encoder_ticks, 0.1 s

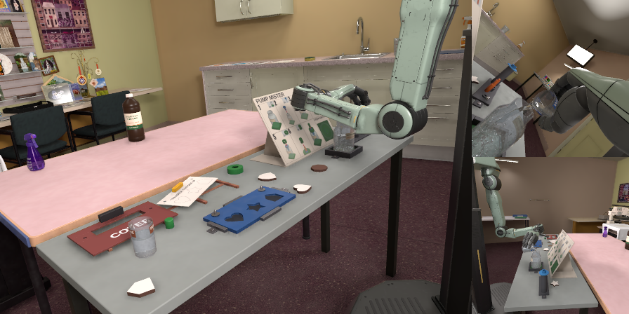R joints 47 2 100 -82 -106 69, 142 -414 165, -65 -23 -73, -56 -50 66, 46, tips 20 21 149, 28 85 150, 5 86 150, -16 81 145. Torso joints 617. Base. Camera 480 940 458, 9 -95 -31, -99 -6 -9
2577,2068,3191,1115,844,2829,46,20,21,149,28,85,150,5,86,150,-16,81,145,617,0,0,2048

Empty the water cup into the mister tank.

2575,2077,3172,1099,840,2801,31,21,39,146,27,75,148,5,81,148,-16,79,145,617,0,0,2048
